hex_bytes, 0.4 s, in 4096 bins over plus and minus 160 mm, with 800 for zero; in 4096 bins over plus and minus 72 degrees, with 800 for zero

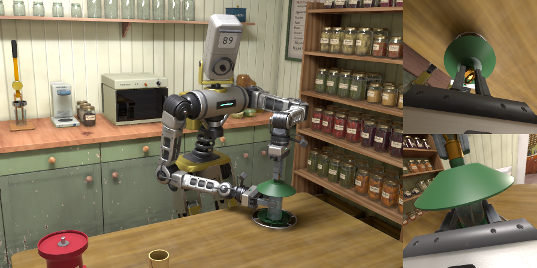R 299 637 1426, 88 -1 -48, -48 0 -88, 53. L 296 531 1427, 0 100 0, -50 0 -87, 22. Base. Camera 717, 1 26 97, 100 -2 0

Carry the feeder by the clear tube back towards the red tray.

80080080080080080093A7FF7FF80D7FD805C65E2A800800800
